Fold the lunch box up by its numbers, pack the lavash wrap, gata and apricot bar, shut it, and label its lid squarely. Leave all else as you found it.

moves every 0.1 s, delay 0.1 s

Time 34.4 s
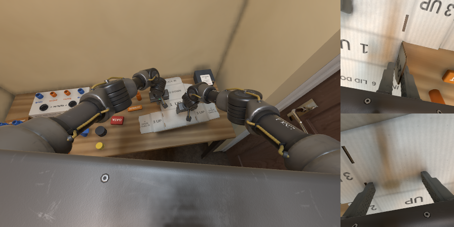C562 R523706367494597523403500476088e561603315 L482698377496599515403500477014e452601323 E504562

L500502503500500500500
L500502503500500500497
hold
L500503503499500500497
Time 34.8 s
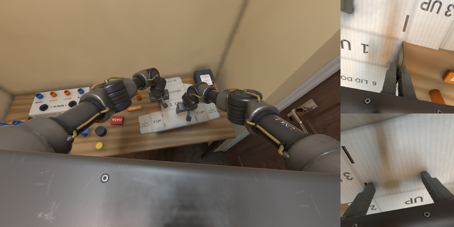C562 R523706367494597523403500476088e560603315 L482698377496599516403500477006e451601323 E504562

hold
hold
L500502503500500499500
L501500500502500500500
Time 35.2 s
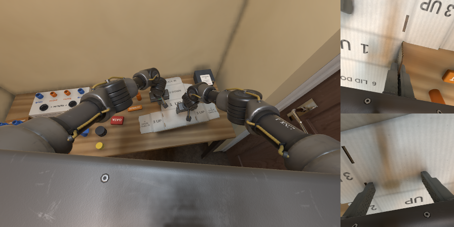C562 R523706367494597523403500476088e560603315 L482698377496599516403499477002e452600323 E504562

L502496495505500501507e473507500
L503493489507500502500e466510497
L505492482508501501500e466512494
L506494478509501501500e471514491
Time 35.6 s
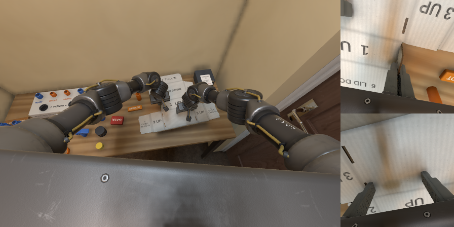C562 R523706366494597523403500475088e561602314 L483696373493596527403500477003e439605321 E504562

L507497476510501502500
L508502475509501502500
L508507476509501502500
L507512477510501502500
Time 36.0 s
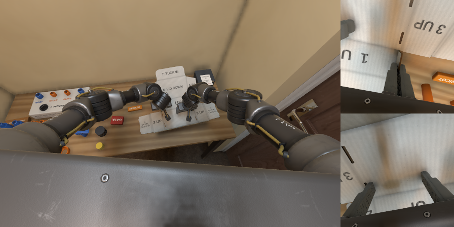C562 R523706367494597523403500475088e561602314 L485695365490590542403500477003e432610317 E504562

L507517478510501502500
L506521480509501502500
L505522484508501502500
L503517492
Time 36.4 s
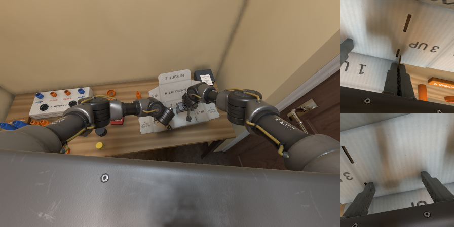C562 R523706367494597523403500475088e560603315 L486699358487583554403500477003e432613315 E504562

L502511498501501500500
L501506501
hold
hold
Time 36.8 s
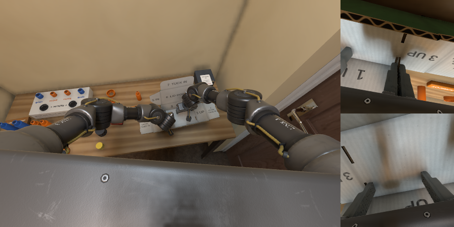C562 R522706367494597523403500475088e560603315 L487701356486581557403500477003e433614313 E504562

L501508502498500499490
R500513501501500501460 L501512501
R510505503504500504460 L501514501
R522495505507500508460e560498499 L500516501
R534485508510500512460e579493496 L500515502e504500501
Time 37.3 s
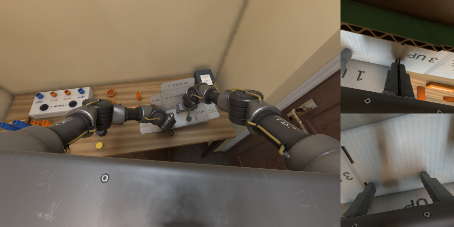C562 R525706367492596527403499475069e572603315 L488702356486580558403500477002e435615313 E504562

R539477510512499515460e582489490
R544477512514499516460 L500512502
R548484516514499516460
R549492521514499515468
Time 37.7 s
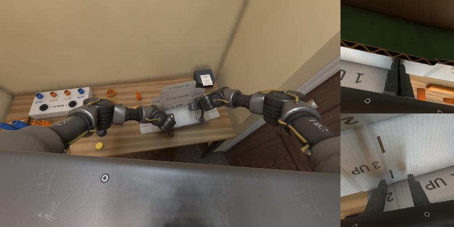C562 R540697371474587542405485473025e600600309 L487703355486581558403500477002e435614313 E504562

R548498528514499515500
R539501535512499513500
R517503546508499508500 L499512502
R491502545
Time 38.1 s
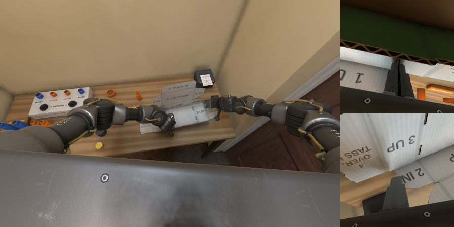C562 R557696381458572555409473468000e604603303 L487703355486581558403500476002e434614313 E504562

R469502525e463503516
R468502501e487501505
R484503483e511500495
R501503476499501500500e524499489
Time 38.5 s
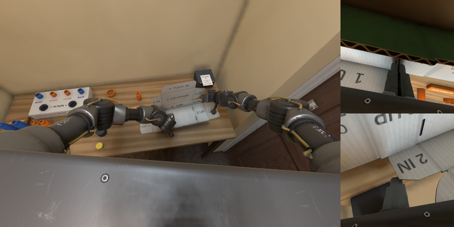C562 R549696389457571556410472467000e596604307 L488703355486581558403500477002e436614313 E504562

R503505471497500499500e526498489 L500512502
R493507470495500497500e517498493
R482509472493500495500
R475509478492500495500
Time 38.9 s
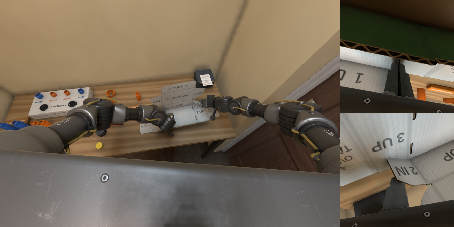C562 R546697376460574554409473468000e604603303 L487703355486581558403500476002e435614313 E504562

R475509484491499494500
R476508488491499494500
R470510490491499495500
R465511493491499496500
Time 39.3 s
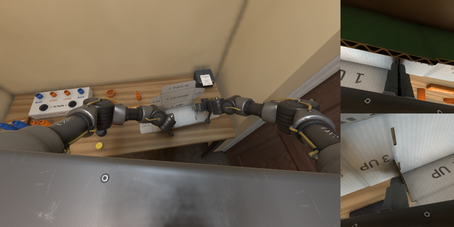C562 R540698371466581547407478471000e600603306 L487703355486581557403500476002e434614313 E504562

R459513498491498498500
R474506511494500497500 L499511502498502499500
R482504512e472497511
R492495509499499499500
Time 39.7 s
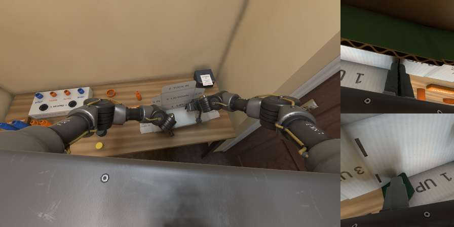C562 R528701370470587538406479473000e588604310 L488703355486581557403500476002e436614313 E504562

R503477499499496498500
R513463488498493498500
R520459480497491497500
R524468473497491497500e543473499
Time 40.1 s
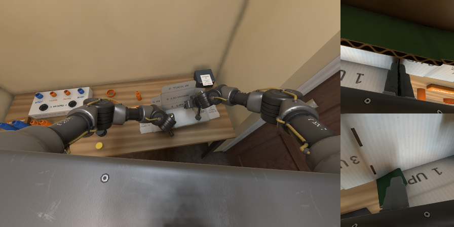C562 R529691368470589535407481467000e596596313 L488703355486581557403500476002e435614313 E504562

R527480466497491497500e541479493
R531492460497491497500e541486486
R531499458497491498500e538492482
R533500458497491498500e537491481
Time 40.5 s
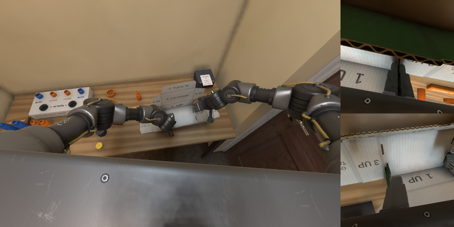C562 R540684354470591529411484457000e611589309 L487703355486581557403500476002e435614313 E504562

R532500458497492497500
R528506465497493497500
R518523477498494498500
R509539492498496499500
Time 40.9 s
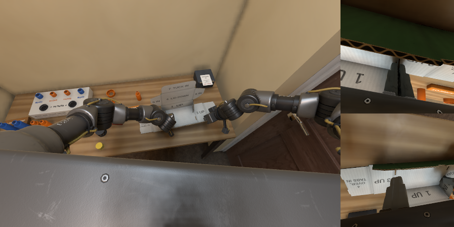C562 R551684338471593523416486448000e622588302 L487703355486581557403500476002e435614313 E504562

R500550504499498500500
R497544510e478523501
R497528507
hold
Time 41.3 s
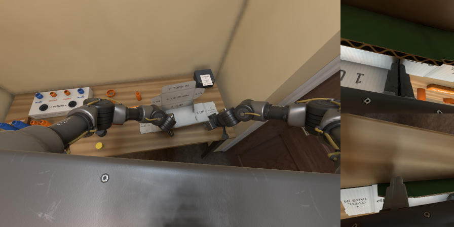C562 R552701338470593521417486446000e615597301 L487703355486581557403500476002e435614313 E504562

hold
hold
hold
hold
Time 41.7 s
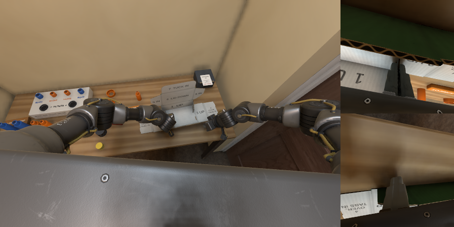C562 R552702338470593521417486446000e615597301 L487703355486581557403500476002e435614313 E504562

R500501503
R500502504
hold
R499502503
hold
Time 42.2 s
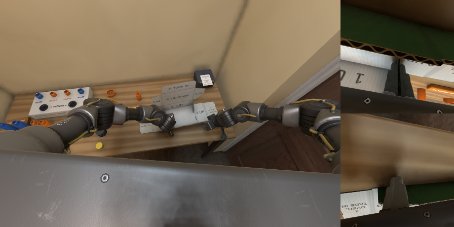C562 R552702339470593521417486446000e614597301 L487703355486581557403500477002e435614313 E504562

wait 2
R503502514500501500500
R506503525
R504503534499501500500
R497502534498500499500
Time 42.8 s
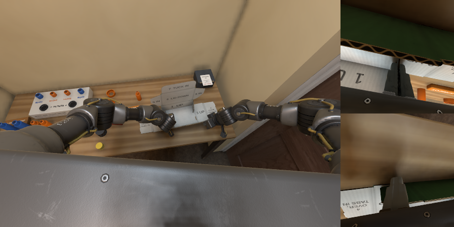C562 R553703345470593522417486447000e611597304 L487703355486581557403500477002e435614313 E504562

R487501532497500499500
R478501528497500499500
R469501520496500499500e462500520
R463501510494500498500
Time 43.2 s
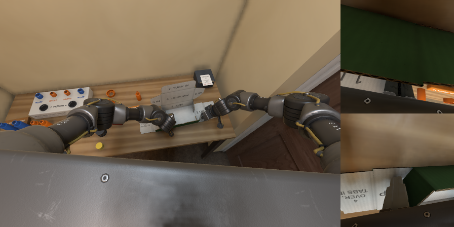C562 R549703355471594518417485447000e602597309 L487703355486581557403500476002e435614313 E504562

R464501498493499498500
R469501490492499498500
R476501485493499499500
R483501483494500499500
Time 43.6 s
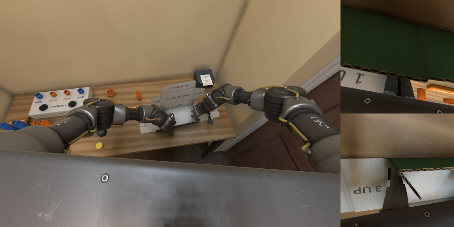C562 R535703354473596509417482448000e587598315 L487703355486581557403500476002e435614313 E504562

R490502484
R494499489
R499483499504504500500
R503465509509509499500e529483501
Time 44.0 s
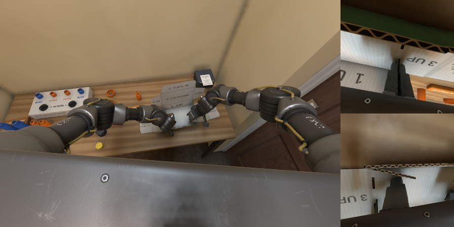C562 R531702348474596505416481449000e587598314 L487703355486581557403500476002e435614313 E504562

R506453515513512499500e534477501
R506453516514512499540e529479500
R509466517517513500540e527490494
R513480519521514500540
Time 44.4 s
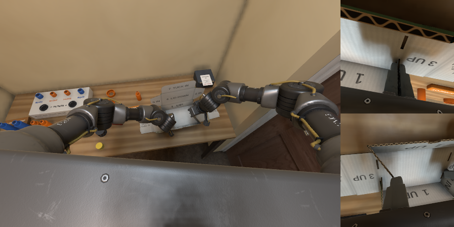C562 R533684353478594527409490460000e601590314 L487703355486581557403500476002e435614313 E504562

R518496518524515501540
R520504516524514500535
R515507509516509500500
R507503505507504500500
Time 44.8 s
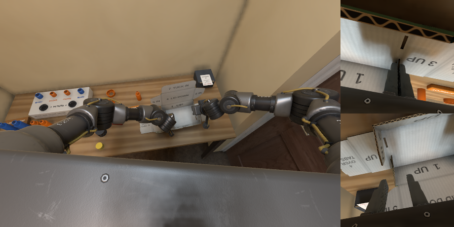C562 R539682359486580558403499476049e608596307 L487703355486581557403500476002e435614313 E504562

hold
R499502503
hold
R500512502
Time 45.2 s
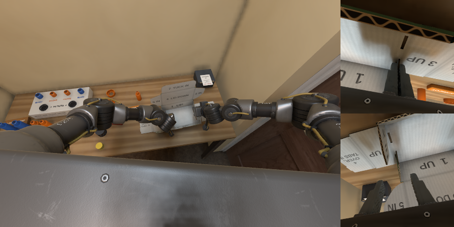C562 R540682359486579560402500478050e609596306 L487703355486581557403500476002e435614313 E504562

R501530501e489511498
R501543500500499500500e484517497
R501545501e482520495
R500538503e482519495
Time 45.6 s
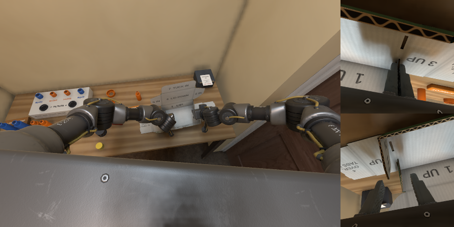C562 R540693359486579560403500477050e603602305 L487703355486581557403500476002e435614313 E504562

R499529506
R498517510 L499509502497501499500
R497509512 L499504502495500499500
R497504515 L499502503
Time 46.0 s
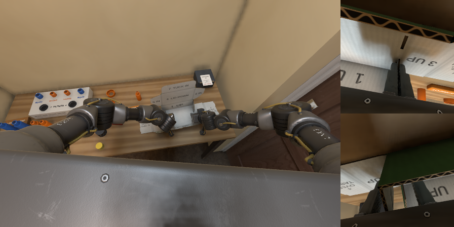C562 R540703361486578560403500477050e598606304 L487703355486581557403500476002e435614313 E504562

R497504517 L500502503496500499500
R497505517
R497505516
R498505511500500500460
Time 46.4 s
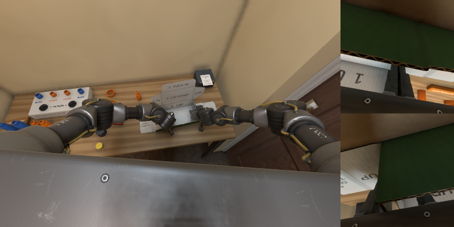C562 R539703366486579560403500477050e595606305 L488702355486583554403500476002e435614312 E504562

R499504506501500500460
R500503502501500500460
R501502500501500500463
hold
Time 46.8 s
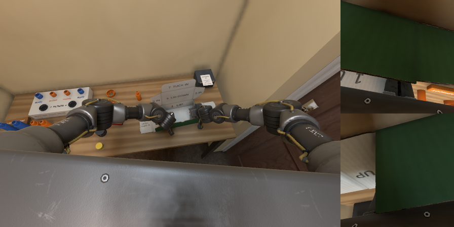C562 R538703369486579560403500477023e593606306 L487702355486583554403500476002e435614312 E504562

hold
hold
hold
hold
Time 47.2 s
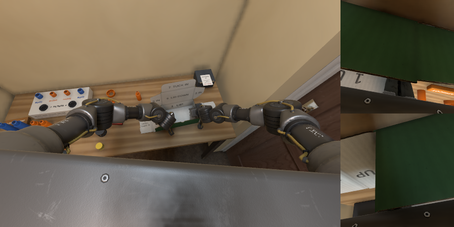C562 R538703369486579560403500477002e593606306 L487702355486583554403500476002e435614312 E504562

hold
R500505500 L503502502499500499533
R500507500 L507500504499501499500
L511500512499502495500
L512499519499504491500
L514499517498504487500
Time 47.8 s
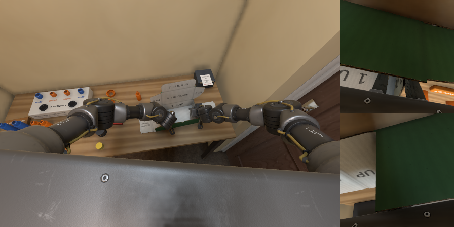C562 R538703369486579560403500477002e592606306 L490702358491584553403503477035e435613314 E504562

L517498509496504486500
L520498505495504486500e492494505
L521498508496504487500e497494506
L518499513498503492500
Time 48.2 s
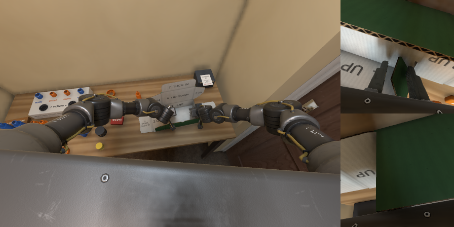C562 R538703369486579560403500477002e593606306 L497701361509586549404520482035e433610316 E504562

L514500516
L510500516
L504498512499501500500
L493483497498504501500
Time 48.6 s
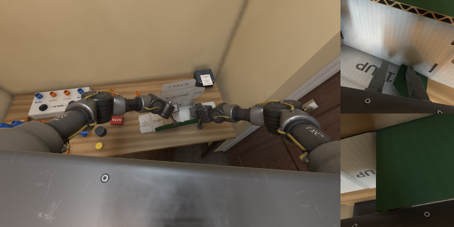C562 R538703369486579560403500478002e593606306 L502701367514587548404525484035e437609317 E504562

L482466483497507502465e462485510
L477460468497509503500e454485508
L477466458496510504500e460489503
L482479449496510504500e469498496
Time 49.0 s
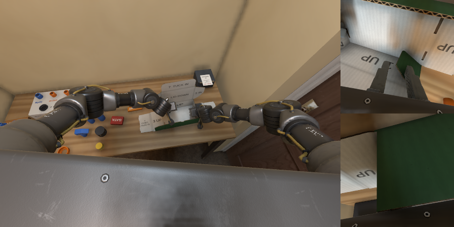C562 R538703369487579560403500478002e593606306 L497690360516588544403522490024e425605320 E504562

L485490444496510504500e478504492
L487498439495510504500e484508489
L487501442495509504500e488510488
L489513453496508503500e491511487
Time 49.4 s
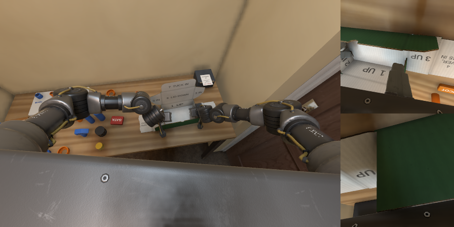C562 R538703369486579560403500478002e592606306 L490684336517592536402517504000e414607316 E504562

L492529467497506503500e493513487
L495546487e499512489
L498552503e505511492
L499537509
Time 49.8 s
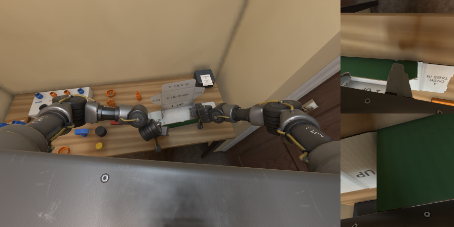C562 R538703369486579560403500478002e593606306 L488697325517593532402514510000e414611311 E504562

hold
hold
hold
hold
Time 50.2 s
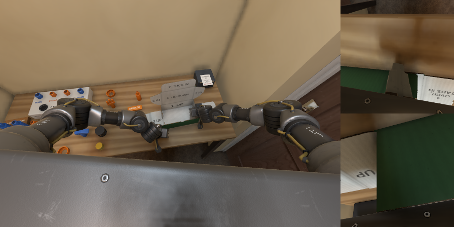C562 R538703369486579560403500477002e593606306 L487703327517593532402514510000e414612311 E504562

hold
hold
L501499500
L501499499
hold
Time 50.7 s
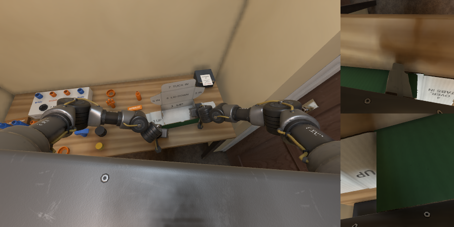C562 R538703369486579560403500477002e593606306 L488703326517593532402514510000e414612311 E504562

hold
hold
L491501510500501500500
L483502520
L481502529499500500500
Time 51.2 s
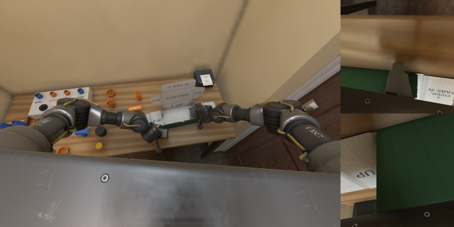C562 R538703369486579560403500477002e592606306 L485702328517593532402514511000e412611311 E504562

L489501531498500499500e496489508
L498501533e507490511
L509500534498500499500
L521500530496500499500
